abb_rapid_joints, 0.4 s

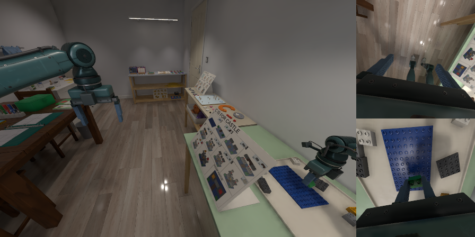R joints 94 93 -115 78 -86 70 -22, 315 -636 72, 0 0 -100, 11 -99 0, 30. L joints 108 31 -90 74 103 -103 44, 533 184 345, 0 0 -100, 0 -100 0, 110. Torso joints 397. Base. Camera 118 -17 569, 85 -16 -51, -19 -98 0
T_ROB_R: MoveAbsJ [94.3,93.4,-115.0,78.3,-86.0,69.6,-22.1], vmax, fine, tool0;
T_ROB_R: g_MoveTo 30.5;
T_ROB_L: MoveAbsJ [108.5,31.2,-90.1,74.0,102.8,-103.4,44.3], vmax, fine, tool0;
T_ROB_L: g_MoveTo 110.0;
Set_torso [397.1];
Set_base [0.0,0.0,0.0];

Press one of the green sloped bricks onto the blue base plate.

T_ROB_R: MoveAbsJ [90.8,79.8,-114.0,72.2,-82.6,67.8,-9.5], vmax, fine, tool0;
T_ROB_R: g_MoveTo 0.0;
T_ROB_L: MoveAbsJ [108.5,31.2,-90.1,74.0,102.8,-103.4,44.2], vmax, fine, tool0;
Set_base [-0.1,0.0,0.0];
